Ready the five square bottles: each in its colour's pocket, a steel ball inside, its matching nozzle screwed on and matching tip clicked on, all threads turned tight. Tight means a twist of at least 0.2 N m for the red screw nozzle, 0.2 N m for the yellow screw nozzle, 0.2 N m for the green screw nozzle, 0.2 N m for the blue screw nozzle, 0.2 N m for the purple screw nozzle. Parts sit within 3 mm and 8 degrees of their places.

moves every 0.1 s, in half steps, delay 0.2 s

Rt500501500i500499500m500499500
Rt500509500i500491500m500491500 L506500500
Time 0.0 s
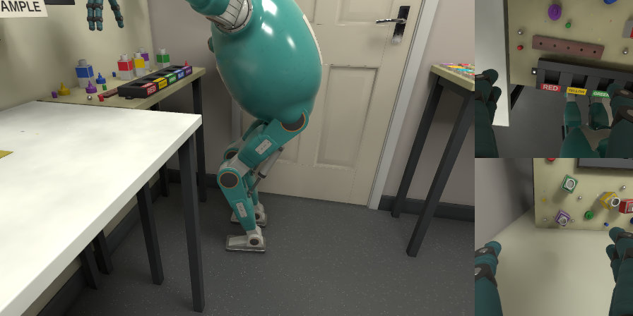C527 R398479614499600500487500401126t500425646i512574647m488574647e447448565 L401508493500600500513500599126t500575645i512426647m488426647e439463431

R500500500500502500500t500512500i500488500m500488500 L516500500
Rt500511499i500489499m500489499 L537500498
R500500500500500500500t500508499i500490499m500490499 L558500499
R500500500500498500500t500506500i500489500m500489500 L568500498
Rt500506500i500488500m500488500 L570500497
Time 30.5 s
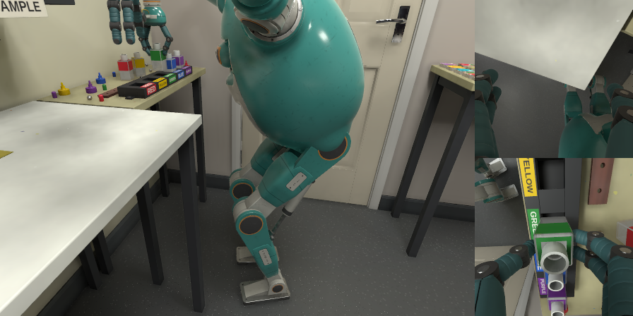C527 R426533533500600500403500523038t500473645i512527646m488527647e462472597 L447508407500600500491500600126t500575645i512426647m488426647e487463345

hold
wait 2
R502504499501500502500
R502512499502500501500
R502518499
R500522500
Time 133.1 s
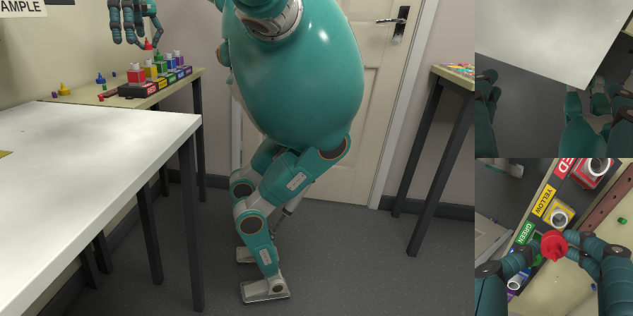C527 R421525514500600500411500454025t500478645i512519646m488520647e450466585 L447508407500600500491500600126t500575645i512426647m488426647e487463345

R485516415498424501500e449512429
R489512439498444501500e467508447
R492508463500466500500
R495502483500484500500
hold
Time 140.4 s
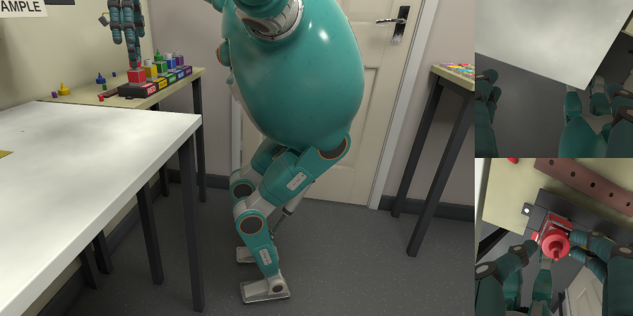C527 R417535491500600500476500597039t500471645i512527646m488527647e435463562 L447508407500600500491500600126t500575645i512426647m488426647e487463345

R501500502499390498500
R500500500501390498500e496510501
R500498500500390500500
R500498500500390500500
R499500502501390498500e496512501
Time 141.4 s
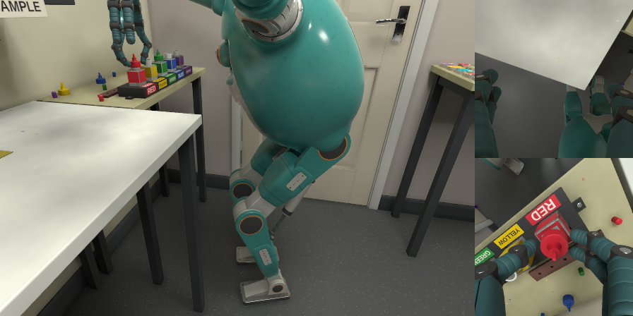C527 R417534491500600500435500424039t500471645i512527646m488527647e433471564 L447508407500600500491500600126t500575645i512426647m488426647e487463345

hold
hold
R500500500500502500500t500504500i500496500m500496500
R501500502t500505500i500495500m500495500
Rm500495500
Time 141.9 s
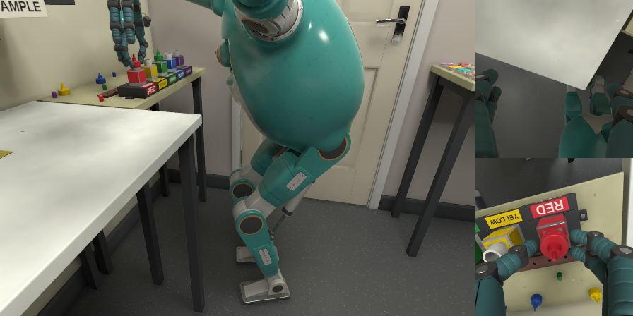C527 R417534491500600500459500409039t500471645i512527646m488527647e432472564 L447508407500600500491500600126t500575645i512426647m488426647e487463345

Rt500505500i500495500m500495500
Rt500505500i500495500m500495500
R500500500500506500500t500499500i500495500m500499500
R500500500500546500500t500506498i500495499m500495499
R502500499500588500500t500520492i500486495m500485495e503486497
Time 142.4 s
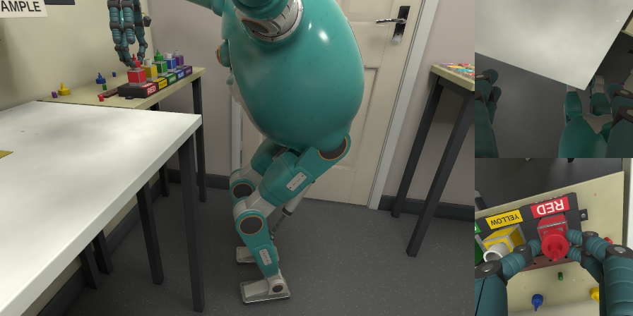C527 R417534492500600500458500409028t500477646i512521647m488522647e433472564 L447508407500600500491500600126t500575645i512426647m488426647e487463345

R502502499500606500500t500532484i500478490m500476490
R501502498500608500500t500533482i500476489m500474488e503484497
R500500500500610500500i500475489m500472488
R502500499501610502500t500532483
R502500499501610502500e505482496
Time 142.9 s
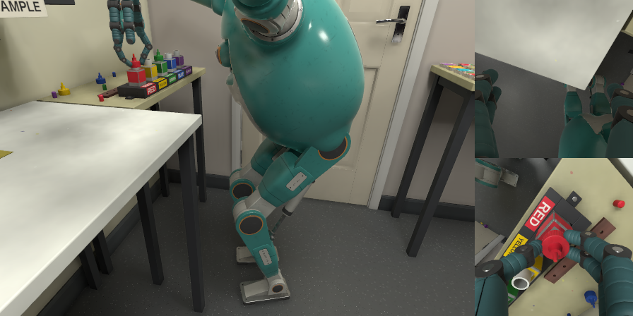C527 R418535491500600500407500462023t500480644i512519646m488521646e433469564 L447508407500600500491500600126t500575645i512426647m488426647e487463345

R499500498500610500500
R499500498500610500500
R499500498500610500500e505482495
R500500500500610500500
R500500500501610502500
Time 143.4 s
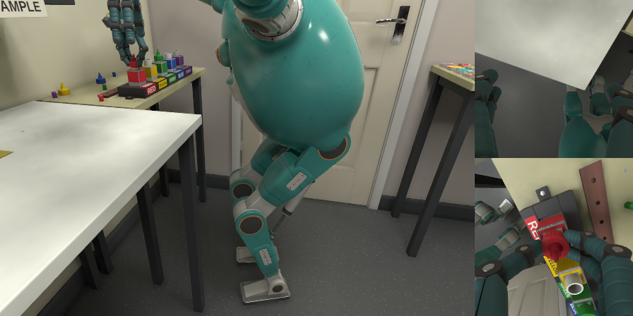C527 R417535491500600500415500553023t500480644i512519646m488520646e434466562 L447508407500600500491500600126t500575645i512426647m488426647e487463345

R500500500501610502500
R499500498499610502500e507482496
R500500500498610501500
R500500500500610500500
R498500501500610500500e506480492
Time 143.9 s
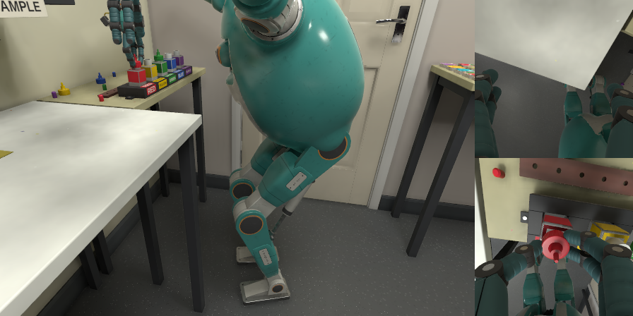C527 R417535491500600500503500600023t500480644i512519646m488520646e436461561 L447508407500600500491500600126t500575645i512426647m488426647e487463345

R498500501501610502500
R501500502501610502500
R501502502500610500500e507484494
R499500502500610500500
R501500502501610502500
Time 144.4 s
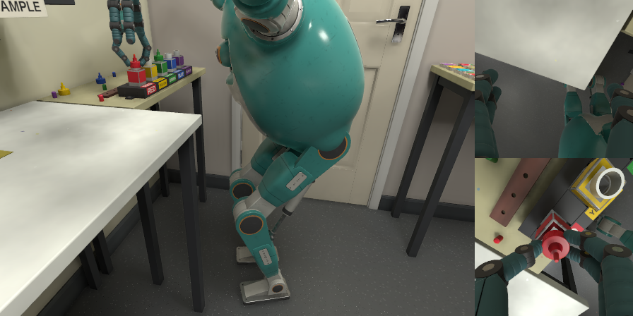C527 R417535491500600500588500548023t500480644i512519646m488520646e437457560 L447508407500600500491500600126t500575645i512426647m488426647e487463345

R501500502501608502500e510478491
R501500502501610502500
R500500500501610502500
R500500500500610500500e511476487
R501500502500610500500
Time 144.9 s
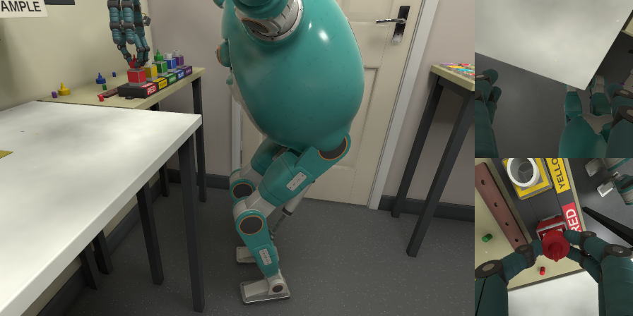C527 R417535491500600500580500440023t500480644i512519646m488520646e440451558 L447508407500600500491500600126t500575645i512426647m488426647e487463345

R501502502501602502500
R502502501501564502500
hold
hold
hold
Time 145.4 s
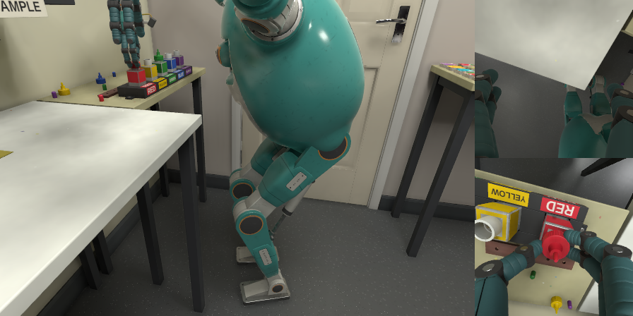C527 R417535491500600500503500400023t500480644i512519646m488520646e442446555 L447508406500600500491500600126t500575645i512426647m488426647e487463345

hold
hold
hold
hold
Rt500531485i500474489m500472488
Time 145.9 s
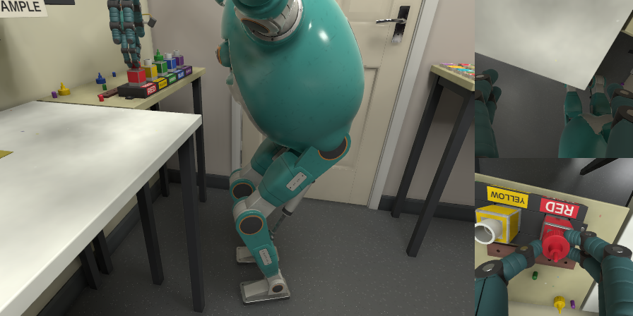C527 R417535491500600499502499400023t500480644i512519646m488520646e442446555 L447508407500600500491500600126t500575645i512426647m488426647e487463345

Rt500526489i500479492m500477491
Rt500510497i500492498m500491498
R500500500t500499500i500501500m500501500
Rt500499500i500502500m500502500
Rt500498500i500503500m500503500
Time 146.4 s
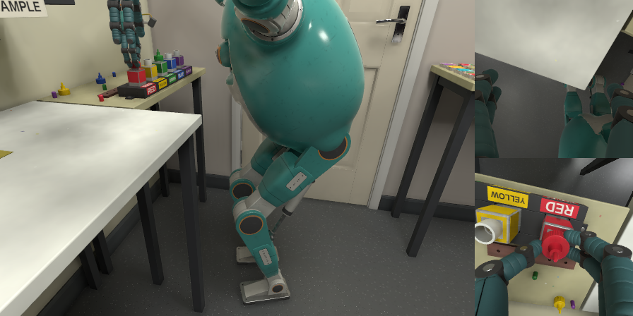C527 R417535491500600499502499400024t500479645i512519646m488521646e442446555 L447508407500600500491500600126t500575645i512426647m488426647e487463345

Rt500497500i500504500m500504500
R500500500500496500500t500495500i500506500m500505500
R498500501500460500500
R498500499499416498500m500502500
R499500498499394498500i500501500e490520509
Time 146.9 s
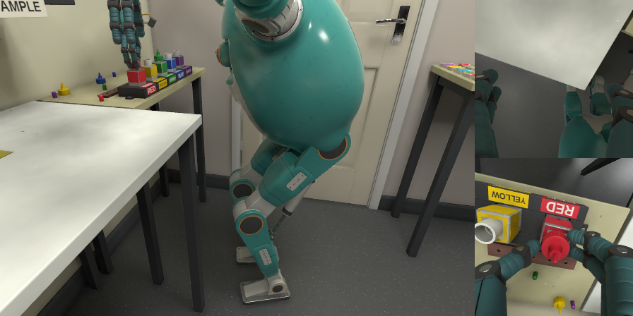C527 R417535492500600500503500400032t500475645i512524647m488525647e442446555 L447508407500600500491500600126t500575645i512426647m488426647e487463345

R500500500500390500500
R500500500500392500500
R499500498499392498500
R498500499501390498500e491516506
R499500498500390500500
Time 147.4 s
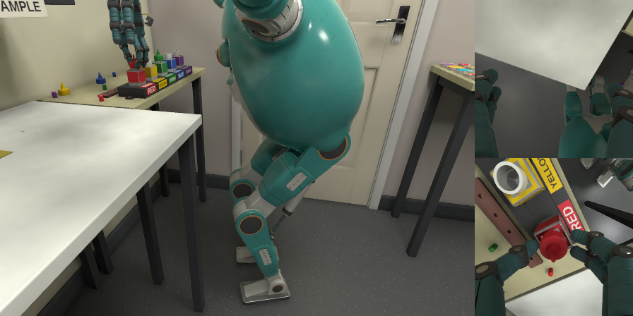C527 R417535491500600500582500443039t500472645i512528647m488528647e439452558 L447508407500600500491500600126t500575645i512426647m488426647e487463345

R499500498500390500500
R500500500499390498500
R500500500499390498500e495514505
R501500498500390500500
R501500498500390500500
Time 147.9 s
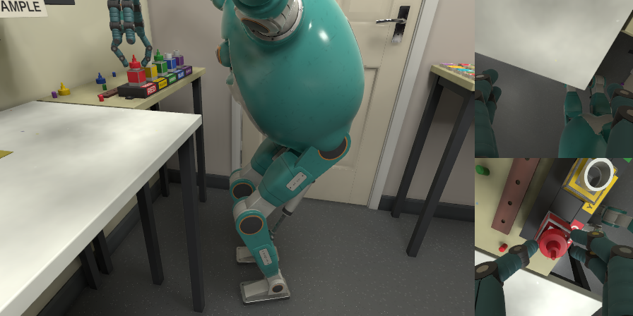C527 R417535491500600500594500533039t500472645i512528647m488528647e437457560 L447508407500600500491500600126t500575645i512426647m488426647e487463345

R502500499499392498500
R500500500499392498500e495514504
R500500500500390500500
R502500499500390500500
R502500501499390498500e497512503
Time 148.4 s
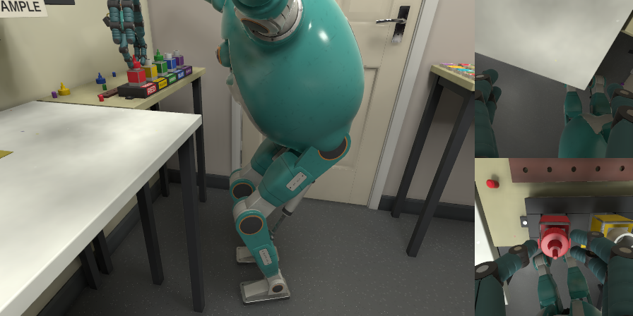C527 R417535491500600500509500600039t500472645i512528647m488528647e435462562 L447508407500600500491500600126t500575645i512426647m488426647e487463345

R500500500499390498500
R500500500500390500500
R502500501500390500500e497512503
R502500501500390500500
R500500500500390500500
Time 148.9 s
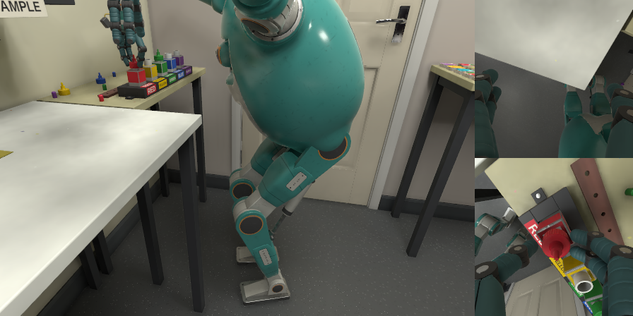C527 R418535491500600500418500558039t500472645i512528647m488528647e434466563 L447508407500600500491500600126t500575645i512426647m488426647e487463345

R498500501501392498500e495516504
R499500502501392498500
R501500502499390498500e499508504
R500500500500390500500
R500500500500396500500
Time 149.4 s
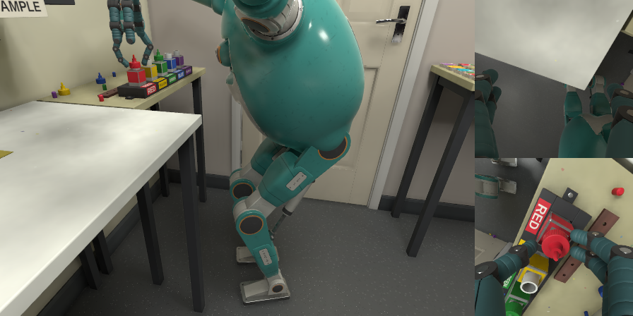C527 R418535491500600500409500459039t500472645i512528647m488528647e433470564 L447508407500600500491500600126t500575645i512426647m488426647e487463345

R500500500500432500500
R498500501500474500500
R500500500
hold
Rt500502500i500497500m500496500
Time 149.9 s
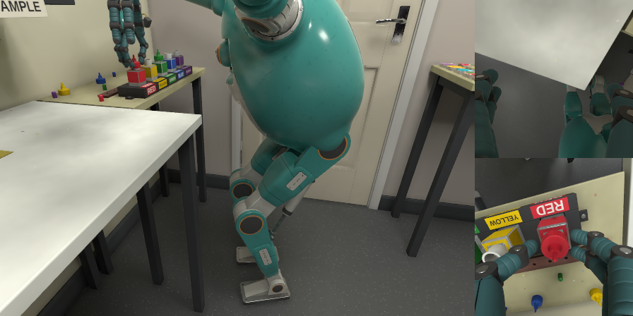C527 R417535492500600500459500409039t500472645i512528647m488528647e432472564 L447508407500600500491500600126t500575645i512426647m488426647e487463345

Rt500504500i500495500m500495500
R500500500500502500500i500495500m500495500
Rt500504500i500495500m500495500
R498500501500500500500t500504500i500495500m500495500
Rt500501500i500495500m500499500
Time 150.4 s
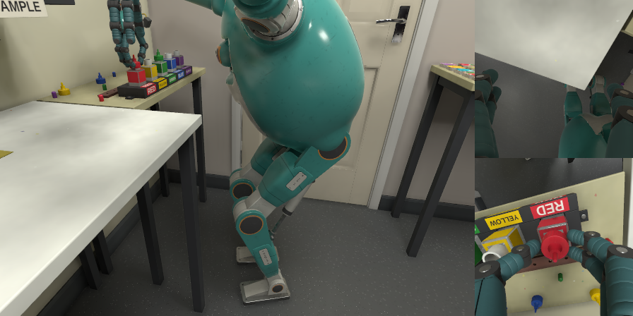C527 R418535491500600500458500409031t500476645i512523647m488523647e432472564 L447508407500600500491500600126t500575645i512426647m488426647e487463345

R500500500500504500500t500499500i500495500
R502500499500540500500t500511497i500492498m500490497e502492499
R502500499500582500500t500524490i500484494m500481493
R500502500500600500500t500526489i500484493m500480493e503486497
R500502500500604500500i500482492m500479492
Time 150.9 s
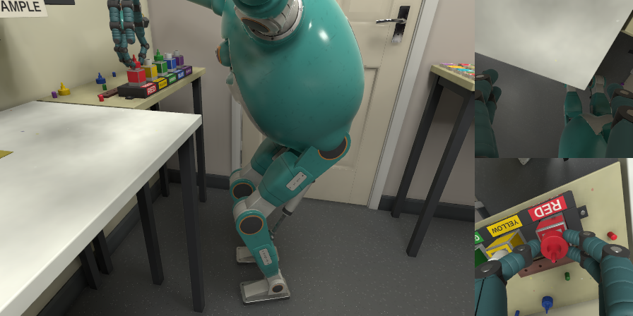C527 R418535491500600500440500420026t500477645i512518647m488521647e433472564 L447508407500600500491500600126t500575645i512426647m488426647e487463345

R500500500501606502500i500482493
R500500500501608502500t500525489i500482493e504482493
R501500498500606500500
R501500498500606500500
R500502500501606502500e503488495
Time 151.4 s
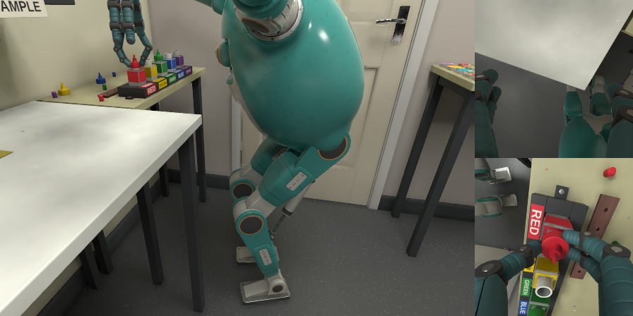C527 R418535491500600500400500507024t500479645i512518646m488521647e433468563 L447508407500600500491500600126t500575645i512426647m488426647e487463345

R500502500501606502500
R500502500500606500500e506482498
R500502500500606500500t500526488i500481492m500477491
R500502500501606502500t500529486i500478491m500475490
R500502500501606502500t500531485i500477490m500474489
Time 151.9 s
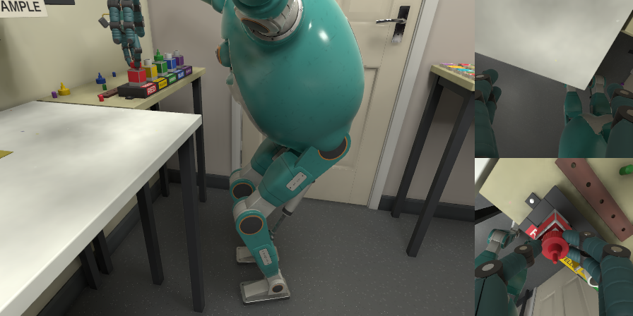C527 R417535491500600500453500588024t500479645i512518646m488521647e434464562 L447508407500600500491500600126t500575645i512426647m488426647e487463345

R498502501501606502500t500532483i500475489m500472488e505484495
R498502501500606500500
R500502500500606500500i500476489e507482494
R500500500501606502500
R500500500501608502500
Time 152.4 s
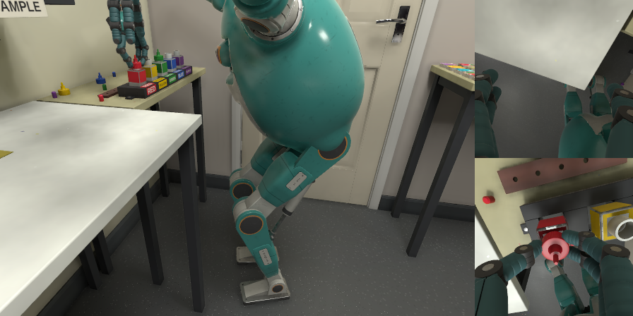C527 R417535491501600500549500587023t500480644i512517646m488521647e436461561 L447508407500600500491500600126t500575645i512426647m488426647e487463345

R501500498499608502500i500479491m500470487e507482496
R499502498499608502500i500485494m500468486
R499502498499604502500t500528485i500492497m500465484
R501502496498568501500t500524488i500495498m500464485e504488493
R497502488498528501500t500522488m500467487
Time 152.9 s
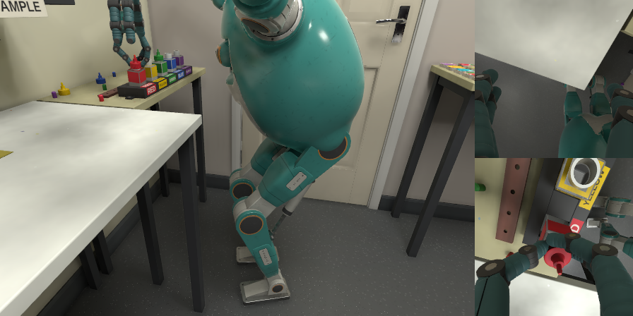C527 R417535492501600501600499507007t500488641i512499639m488525647e437456560 L447508407500600500491500600126t500575645i512426647m488426647e487463345

hold
hold
R493502483497512505500
R493502483497522505500
hold
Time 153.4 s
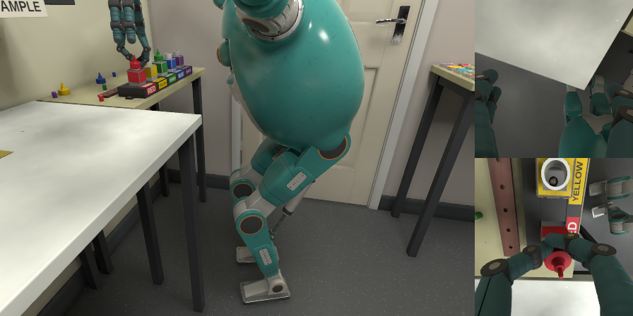C527 R418535493502600501599498485003t500491641i512498639m488524646e438454560 L447508407500600500491500600126t500575645i512426647m488426647e487463345

R491502482497508503500
hold
hold
R491502482499526504500
R491502482499544504500
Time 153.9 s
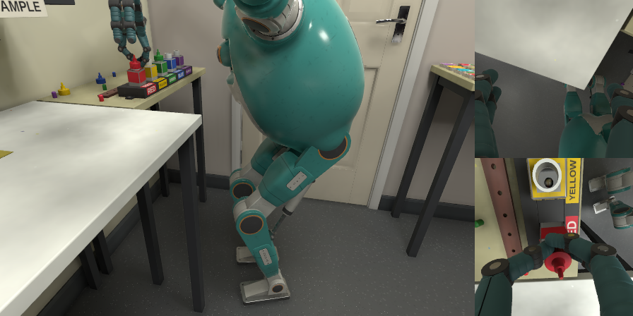C527 R418535494502600501597499477002t500492640i512498639m488523646e439454560 L447508407500600500491500600126t500575645i512426647m488426647e487463345

R488500480497534505500t500517490
Rm500471489
R480500479
hold
Rt500515491m500473489
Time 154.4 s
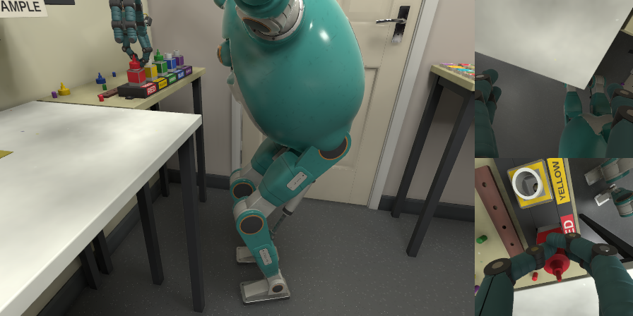C527 R420536494502600502591499458000t500495639i512500639m488520646e439453560 L448507407499600500491500600126t500575645i512426647m488426647e487463345

R480500479497506505500t500507496i500502501m500480493
Rt500490503i500516505m500495499
Rt500479506i500525507m500505501
Rt500477506i500523506m500506501
R488498485497498503500t500480504m500508501
R494498491t500485502
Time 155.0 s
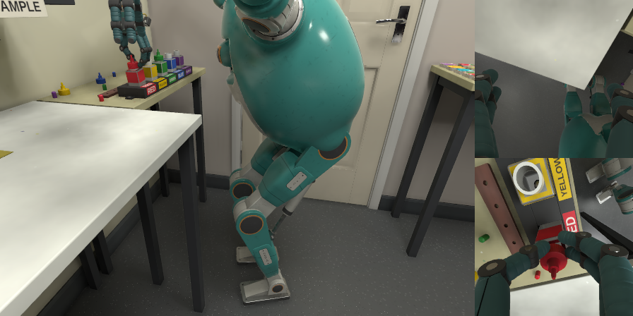C527 R419536493501600501590499456013t500487642i512513644m488521646e439453559 L447508407500600500491500600126t500575645i512426647m488426647e487463345

R499486498t500497500m500501500
R501470502500500500500t500503500
R500446500e518476503
R499432498
R494442493500502500500
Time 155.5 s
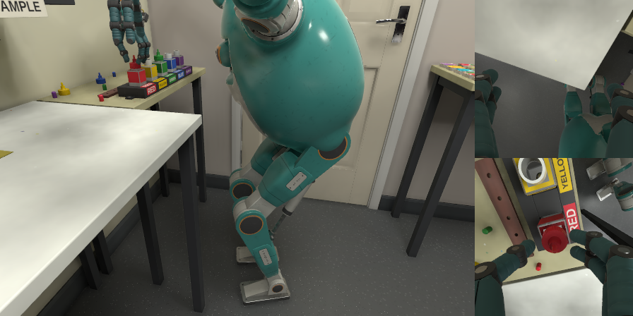C527 R417531491500600500590500457041t500470646i512526647m488528647e439452559 L447508407500600500491500600126t500575645i512426647m488426647e487463345

R484466488500506500500
R473502476500508500500
R461534463500512500500
R453558457500514500500
R451570455500516500500
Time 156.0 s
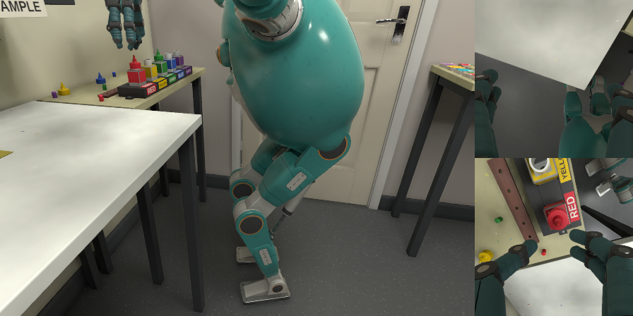C527 R412522487500600500588500452039t500471646i512527647m488528647e441448556 L447508407500600500491500600126t500575645i512426647m488426647e487463345

R452574455498516501500
R452572455499514502500
R453570459499514502500e473540441
R458564462498514501500
R469546471498510501500
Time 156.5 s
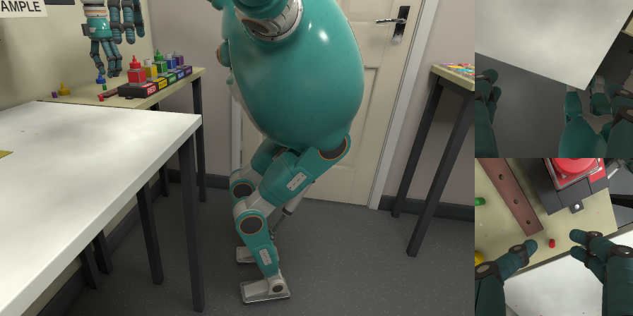C527 R400539476500600500581499441039t500471646i512527647m488528647e431458540 L447508407500600500491500600126t500575645i512426647m488426647e487463345

R481528482498506501500
R492512492
R497502497
R499500498501500502500
R500500500
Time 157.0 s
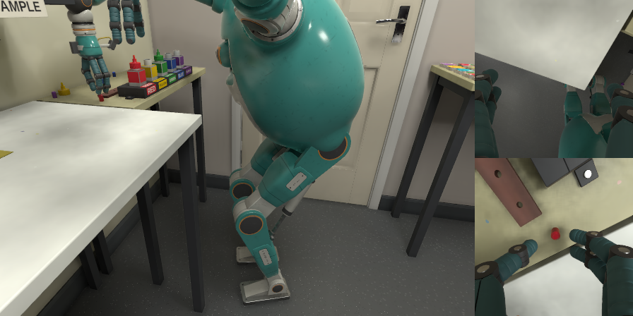C527 R393551470501600499576499434039t500471646i512527647m488528647e427466531 L447508407500600500491500600126t500575645i512426647m488426647e487463345

hold
R500502500t500505500i500495500m500495500
R501514498t500513500i500487500m500487500
R503528497t500513500i500487500
R503530497t500512500i500489500m500488500
R501526498t500505499i500496499m500496499
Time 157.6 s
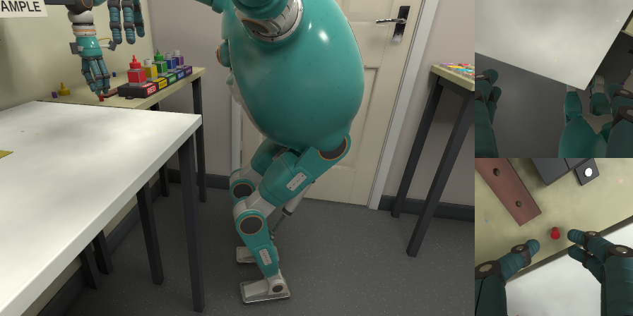C527 R393552469500600499576499434029t500476646i512522647m488523647e427467531 L447508407500600500491500600126t500575645i512426647m488426647e487463345

R500514500t500504499i500496499m500496499
Rt500503499
Rt500506498i500495499m500496499
Rt500507497i500494498m500495498
Rt500506498m500496499
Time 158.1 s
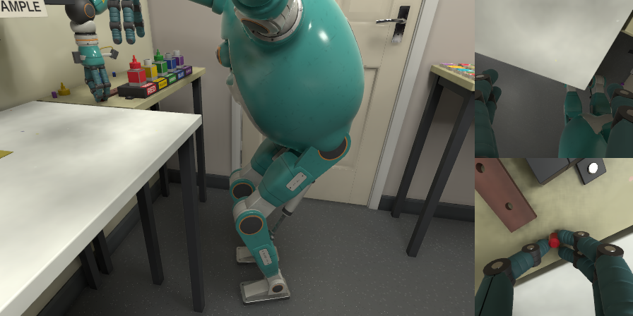C527 R393557469500600499576499434008t500487645i512512647m488512646e426469530 L447508407500600500491500600126t500575645i512426647m488426647e487463345

Ri500493497
Rt500504499
hold
R500494500i500495498
R500488500t500503498m500501500
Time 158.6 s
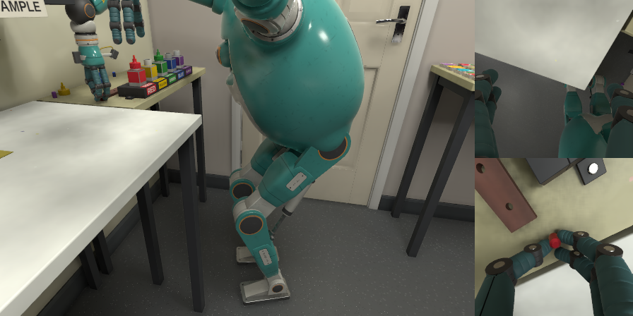C527 R393557469500600499576499434003t500490645i512512647m488507645e426469530 L447508407500600500491500600126t500575645i512426647m488426647e487463345

R500482500t500502499i500496499
R502474501500498500500
R510456508500488500500t500503499i500494498
R519440516500476500500t500504499i500493498m500499500
R530428527500462500500
